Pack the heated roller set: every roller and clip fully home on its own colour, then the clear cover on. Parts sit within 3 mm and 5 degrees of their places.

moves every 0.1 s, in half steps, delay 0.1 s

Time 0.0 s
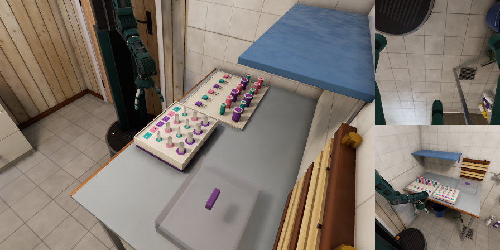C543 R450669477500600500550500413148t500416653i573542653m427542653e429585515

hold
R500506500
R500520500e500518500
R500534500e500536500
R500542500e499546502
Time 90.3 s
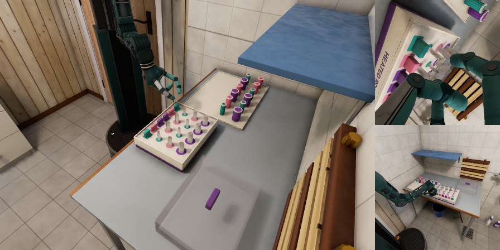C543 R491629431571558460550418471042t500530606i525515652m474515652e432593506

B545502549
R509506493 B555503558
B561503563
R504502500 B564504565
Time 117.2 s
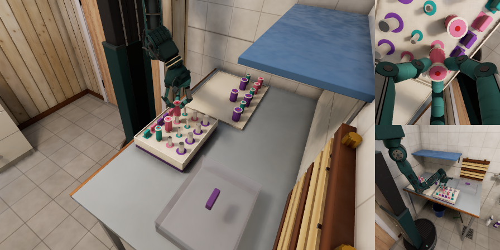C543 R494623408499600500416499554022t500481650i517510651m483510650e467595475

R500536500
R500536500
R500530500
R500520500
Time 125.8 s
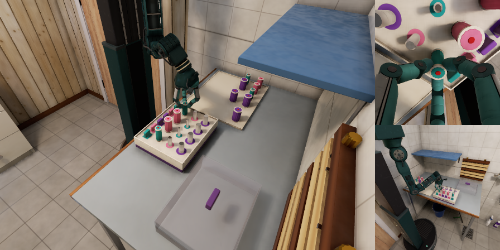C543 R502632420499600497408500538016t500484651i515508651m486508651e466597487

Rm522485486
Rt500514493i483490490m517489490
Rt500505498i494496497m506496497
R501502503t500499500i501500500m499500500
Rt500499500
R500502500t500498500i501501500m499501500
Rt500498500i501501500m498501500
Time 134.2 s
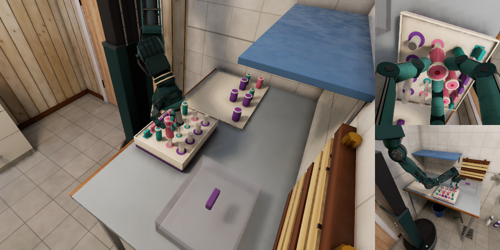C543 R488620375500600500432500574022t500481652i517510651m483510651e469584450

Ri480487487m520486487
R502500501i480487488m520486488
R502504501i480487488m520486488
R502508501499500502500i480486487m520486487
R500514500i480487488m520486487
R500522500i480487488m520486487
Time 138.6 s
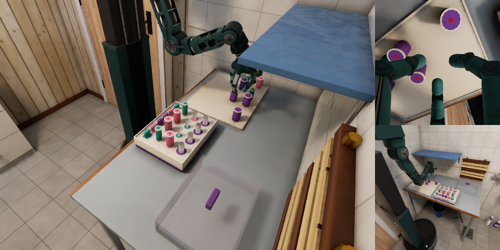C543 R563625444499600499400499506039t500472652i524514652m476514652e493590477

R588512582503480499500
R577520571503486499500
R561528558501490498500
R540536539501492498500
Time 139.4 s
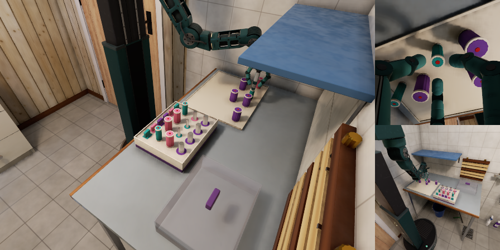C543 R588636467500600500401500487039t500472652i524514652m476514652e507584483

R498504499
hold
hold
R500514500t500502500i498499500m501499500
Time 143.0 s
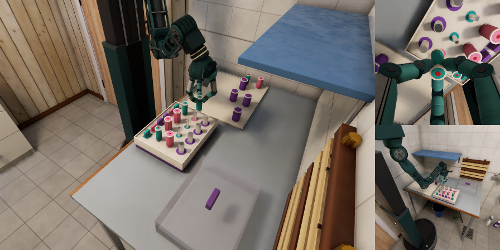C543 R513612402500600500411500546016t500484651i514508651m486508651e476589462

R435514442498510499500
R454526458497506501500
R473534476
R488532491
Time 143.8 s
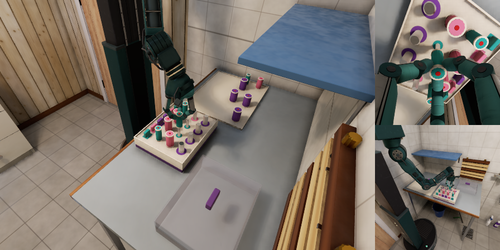C543 R497619388500600500415500553016t500484651i514508651m486508651e470588457

Ri473483480m526484481
hold
R502504501499500502500
R502512501499500504500
R501520503499500504500
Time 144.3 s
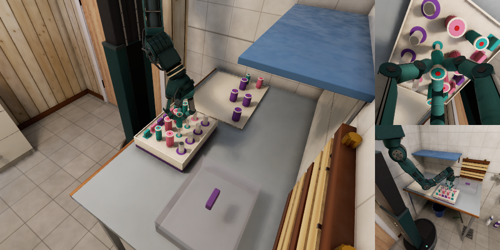C543 R497621388499600499416499553016t500484651i514508651m486508650e471588458

R501524503
R500532500i473483480m526484481
R500536500i473483480m526483481
R500534500i473483479m526483481
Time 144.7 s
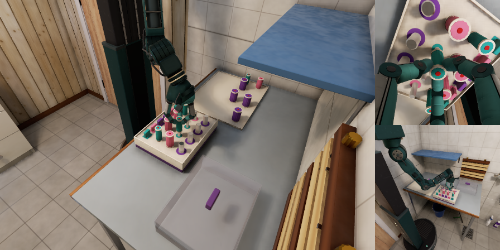C543 R497626388498600499416499553016t500484651i514508651m486508650e470589459

R500528500i473483479m526483481
R500522500i473483479m526483481
R499514502i473483480m526483481
R500506500i473483480m526483481
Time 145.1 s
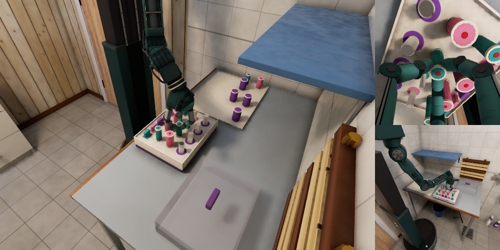C543 R497632388498600499416499553016t500484651i514508651m486508651e470590461

Ri473483480m526483481
Ri473483480m526483481
Ri473483480m526483481
Rt500516492i479487486m520487487
Rt500506497i492495496m507495496
R500500500t500499500i501500500m499500500
Rt500499500
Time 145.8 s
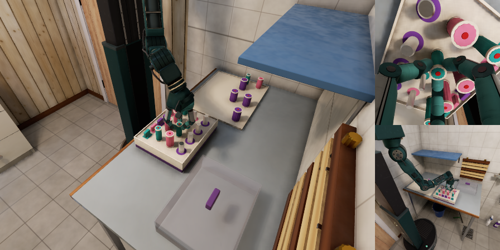C543 R497632388498600499416499553017t500484651i515509651m485509651e470590461

R502500501t500498500i501501500m499501500
Rt500498500i501501500m499501500
R500498500t500494500i505503500m495503500
R500482500t500492501i508504501m493504501
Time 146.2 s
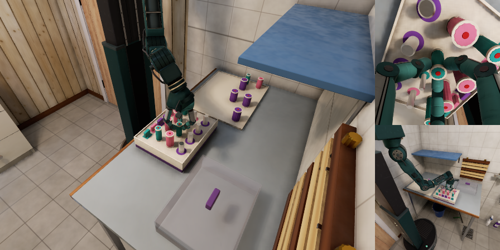C543 R497632388498600499416499553023t500481651i517510651m483510651e470590461

R501464503t500493501
R509454510m496502501
R517452522500498500500t500498501
R534460544500494500500
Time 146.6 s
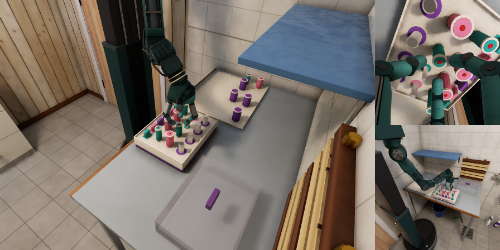C543 R498624390498600499415499553038t500473652i524514652m477513652e471590460

R552474565500490500500t500499500
R570490585502486501500
R580500598502482501500
R582506603503480499500
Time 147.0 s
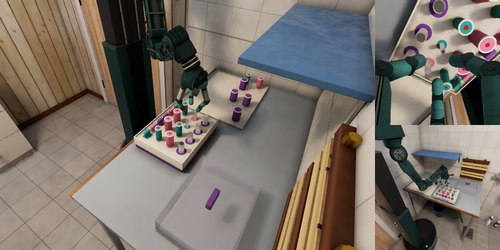C543 R510620404498600498411499546039t500472652i524514652m476514652e473592466

R581508605501476498500
R582508603501474498500
R584508604503472499500
R582508603503470499500
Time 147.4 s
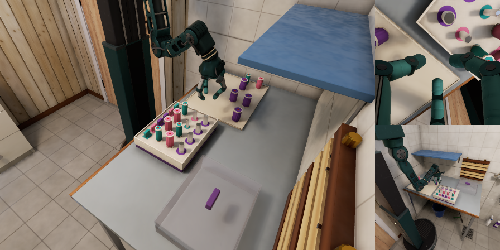C543 R527621426498600498405499530039t500472652i524514652m476514652e476594477

R582508603503468499500
R583508601503470499500
R583506601503470499500
R584506604501468498500
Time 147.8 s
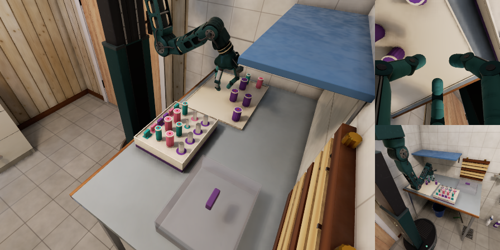C543 R545623448498600499400498508039t500472652i524514652m476514652e479595483

R584506604501468498500
R583508601503470499500
R585508602503472497500
R584508604503474497500
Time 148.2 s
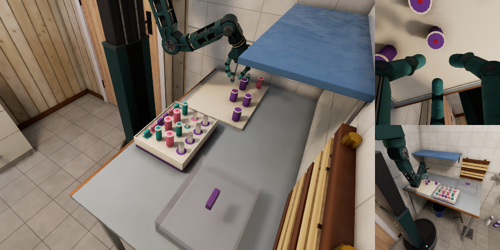C543 R562625470499600499401498485039t500472652i524514652m476514652e487593486

R582506603503476499500
R582508599501478498500
R578512593501482498500
R567520582501486498500
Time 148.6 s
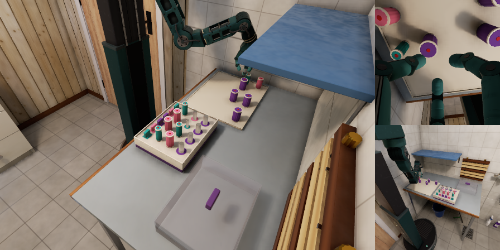C543 R580626491499600499405499468039t500472652i524514652m476514652e499589491

R555526567501490498500
R537534542
R523538524503498499500
R510534508503498499500
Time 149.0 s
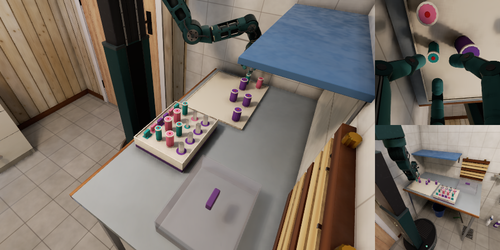C543 R590634504499600499407499463039t500472652i524514652m476514652e509584496

R504522501
hold
hold
R500500500
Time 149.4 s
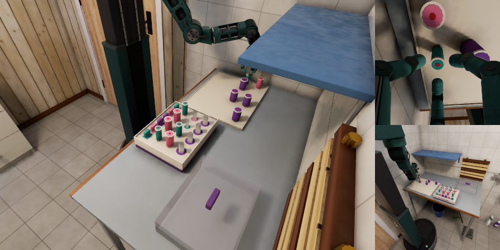C543 R591637504500600500408500462039t500472652i524514652m476514652e509584496

hold
R500502500t500502500i498499500m502499500
R500514500t500508500i493496500m507496500
R500526500t500511500i490494500m510494500
R500528500t500504500i498499500m502499500
R501518498t500507498i490494496m509495496
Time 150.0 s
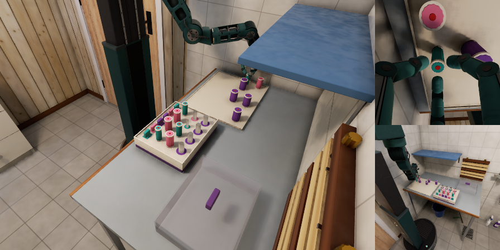C543 R591640504500600500408500462023t500481652i518510653m483510652e509584496

R501508498t500515493i480488489m520489489
Rt500523487i471483480m529483480
Rt500523487i472484480m528484480
hold
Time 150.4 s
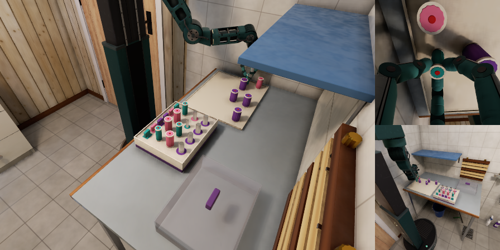C543 R591642504500600500408500462016t500483651i514508651m486508651e509584496

hold
R500498500
R500488500m527484481
R500474500
R498454499
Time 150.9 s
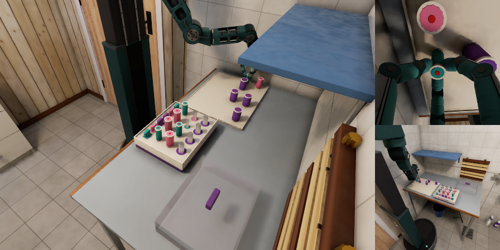C543 R591641504500600500408500462016t500484651i514508651m486508651e509584496

R495440496500502500500
R490436487500504500500
R481442477500506500500
R467448459500508500500
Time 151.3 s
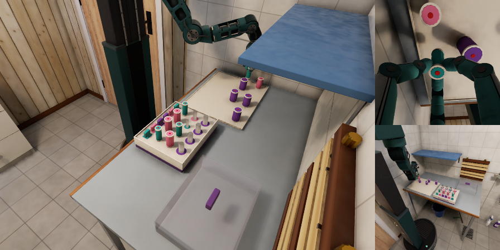C543 R590630503500600500407500463016t500484651i514508651m486508651e508584496

R454454443500510500500
R440464427499514502500
R430472415499518502500
R421480405499524502500
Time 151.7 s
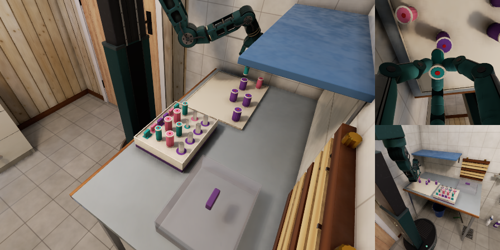C543 R579619490500600500404500472016t500484651i514508651m486508651e500589490

R416486401499528502500
R416488396499530502500
R416490396500532500500
R416492396499532502500
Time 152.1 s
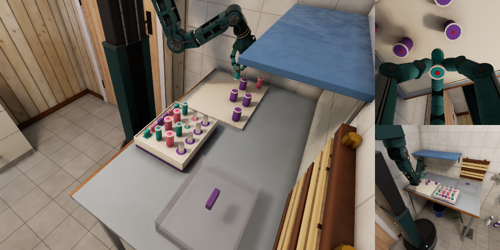C543 R561616469501600500400501492016t500484651i514508651m486508651e488593485

R414492396499534502500
R415490394499534502500
R416492396499534502500
R416492396499534502500
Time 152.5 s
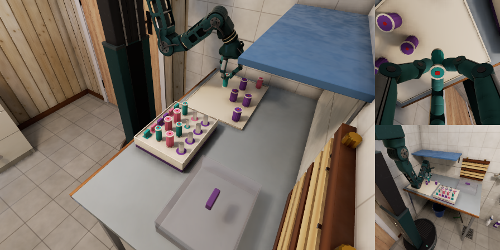C543 R545614450501600500401501513016t500484651i514508651m486508651e482594482

R414492396499534502500
R415490394497530501500
R417490394497528501500
R420492398499524502500
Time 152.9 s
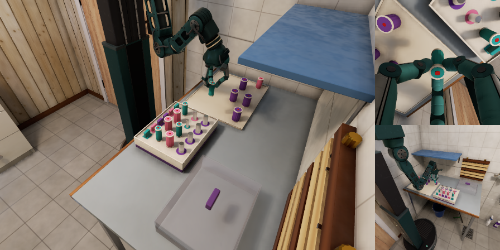C543 R525612426501600500408501539016t500484651i514508651m486508651e477594474

R422496403499520502500
R431504413497516501500
R442514428497512501500
R459528452500508500500
